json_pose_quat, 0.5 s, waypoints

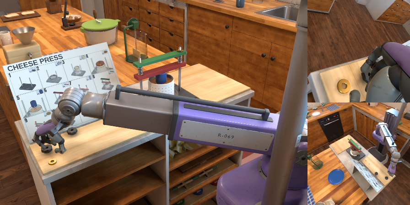R 486 612 57, 0 0 -100, 77 63 -1, 18, tips 17 22 105, 17 74 105, 7 36 87, -9 31 78, -18 32 70. Camera -383 698 698, 76 -42 -50, -50 -87 -3
{"arm": {"position": [0.486, 0.612, 0.057], "rotation": [0.001, -0.428, -0.904, 0.003], "gripper": 0.018, "thumb": [0.017, 0.022, 0.105], "index": [0.017, 0.074, 0.105], "middle": [0.007, 0.036, 0.087], "ring": [-0.009, 0.031, 0.078], "little": [-0.018, 0.032, 0.070]}}

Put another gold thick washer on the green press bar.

{"arm": {"position": [0.485, 0.616, 0.012], "rotation": [0.002, -0.424, -0.906, 0.000], "gripper": 0.017, "index": [0.017, 0.073, 0.105], "middle": [0.007, 0.036, 0.086]}}
